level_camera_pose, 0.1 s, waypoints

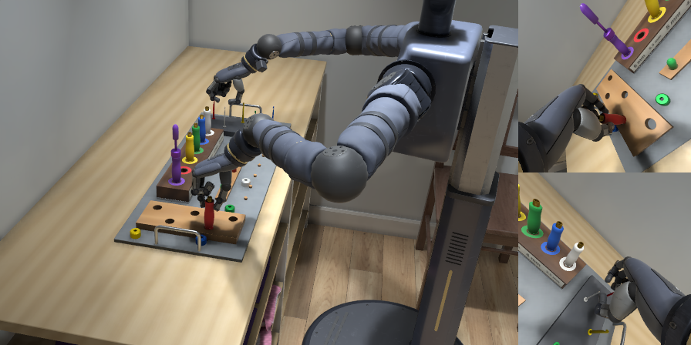R -72 751 1717, -13 99 0, -99 -13 -1, 12, tips 17 28 106, 17 66 108, 6 44 74, -10 40 66, -21 39 59. L -77 761 1179, -7 98 -20, 94 0 -34, 9, tips 15 -29 124, 15 -61 126, 6 -44 74, -10 -40 66, -21 -39 59. Base. Camera 854, 2 50 87, 100 -5 0
R482688679487599500401487499012t500500500i500500500m500500500r500500500l500500500 L481690545493598480594500466009t500500500i500500500m500500500r500500500l500500500 B500500500

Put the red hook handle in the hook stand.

R482688679487599500401487499013t500499501i500501500 L481690545493598480594500465000t501488497i502512496m500500497r500500498l500499498
